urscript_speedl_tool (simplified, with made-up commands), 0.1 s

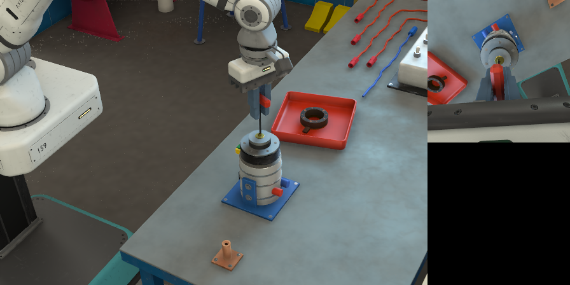R 45 749 1063, 0 100 -1, -84 -1 -55, 13. Camera 971, -4 61 79, 100 6 0

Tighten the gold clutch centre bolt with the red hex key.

speedl(in_tool([-0.004, 0.004, 0.000, 0.01, 0.00, 1.77]), a=5)
rq_move(254)
